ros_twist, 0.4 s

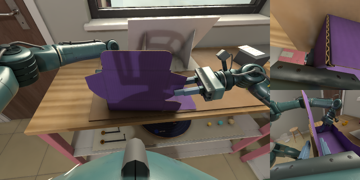R 399 -140 145, 2 96 -26, 100 -2 0, 32. L 445 107 37, -64 1 -77, -1 -100 0, 9. Base. Head 0 46. Camera 109 0 433, 70 0 -72, 0 -100 0

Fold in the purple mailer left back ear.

right_twist: {linear: {x: -0.006, y: -0.162, z: 0.018}, angular: {x: -0.07, y: 0.21, z: -0.13}}
right_gripper: {position: 0.000}
left_twist: {linear: {x: 0.000, y: 0.000, z: 0.000}, angular: {x: 0.00, y: 0.00, z: 0.00}}
left_gripper: {position: 0.004}
cmd_vel: {linear: {x: 0.000, y: 0.000}, angular: {z: 0.000}}
head: {pan: 0.00, tilt: 0.00}
